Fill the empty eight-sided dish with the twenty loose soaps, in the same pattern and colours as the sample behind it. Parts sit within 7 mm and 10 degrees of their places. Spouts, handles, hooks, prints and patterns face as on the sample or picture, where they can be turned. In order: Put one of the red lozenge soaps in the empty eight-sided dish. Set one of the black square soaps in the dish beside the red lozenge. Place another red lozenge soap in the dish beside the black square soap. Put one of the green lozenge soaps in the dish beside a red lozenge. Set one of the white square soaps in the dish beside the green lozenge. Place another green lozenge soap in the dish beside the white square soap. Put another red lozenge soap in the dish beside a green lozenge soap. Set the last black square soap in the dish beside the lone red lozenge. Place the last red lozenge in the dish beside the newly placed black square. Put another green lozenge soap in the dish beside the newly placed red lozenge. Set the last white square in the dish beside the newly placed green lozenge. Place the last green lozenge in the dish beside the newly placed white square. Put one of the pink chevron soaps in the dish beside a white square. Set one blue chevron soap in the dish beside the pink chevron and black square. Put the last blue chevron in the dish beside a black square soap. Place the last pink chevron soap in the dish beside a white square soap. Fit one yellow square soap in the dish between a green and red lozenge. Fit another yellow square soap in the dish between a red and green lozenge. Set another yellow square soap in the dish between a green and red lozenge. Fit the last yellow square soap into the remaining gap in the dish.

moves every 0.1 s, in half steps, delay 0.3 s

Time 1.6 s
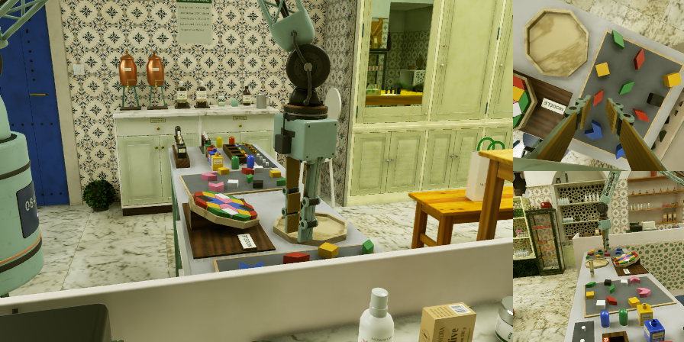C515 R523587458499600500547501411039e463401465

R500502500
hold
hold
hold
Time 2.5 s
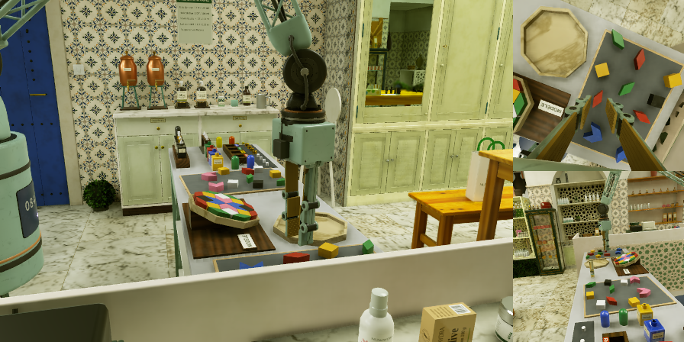C515 R522590458500600500546500411039e465403465

R498528499
R500512500
hold
R500500500
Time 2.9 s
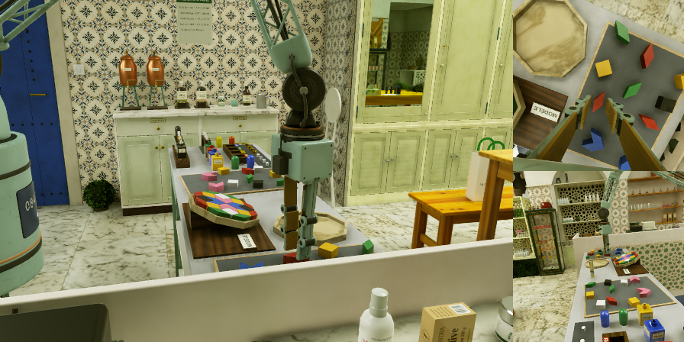C515 R522598458500600500546500411039e469409465

R500500500500498500500
R500500500500498500461
hold
hold
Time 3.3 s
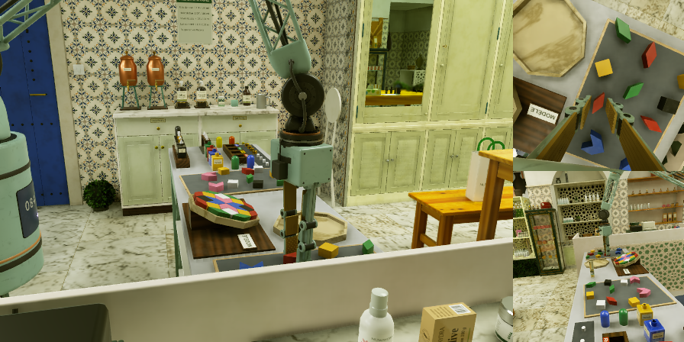C515 R522599458500600500547500412039e469409465

hold
hold
hold
hold
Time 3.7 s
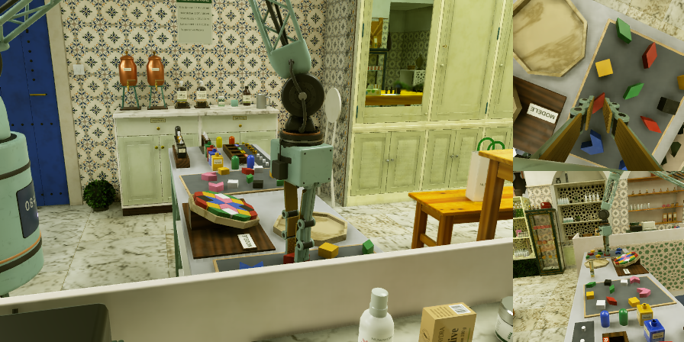C515 R522599458500600500547500412023e469409465

hold
R500484500
R502464501500502500500
R505442509500508500500
R511438518500516500500
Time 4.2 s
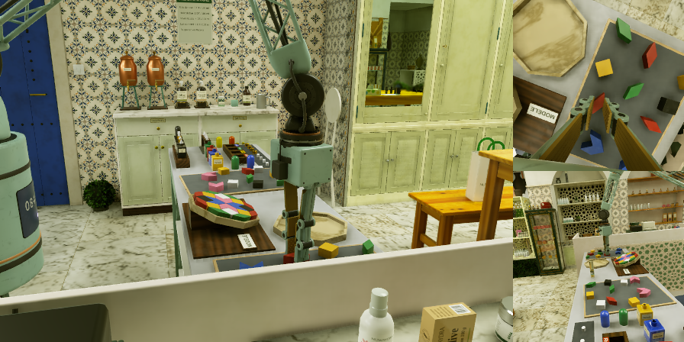C515 R522599458500600500547500412023e468409465

R520456533499526502500
R528480544501534503500
R535498549501538503500
R533500548500540500500
